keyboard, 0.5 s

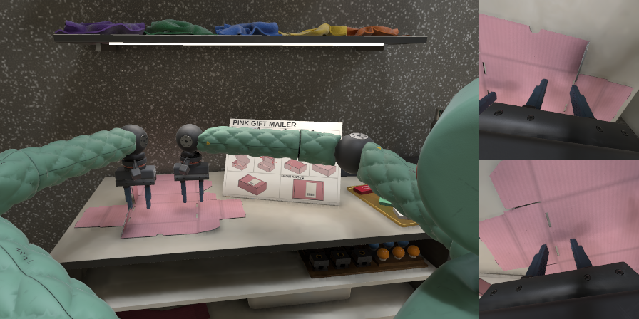R -158 461 965, 0 100 0, -99 0 -12, 43. L -311 444 882, 0 100 0, -99 0 -11, 45. Base. Camera 505, 0 32 95, 100 0 0

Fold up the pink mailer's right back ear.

R> d67 f12 w74 e1 x43 L> f42 w44 z17 B 0 0 0.1
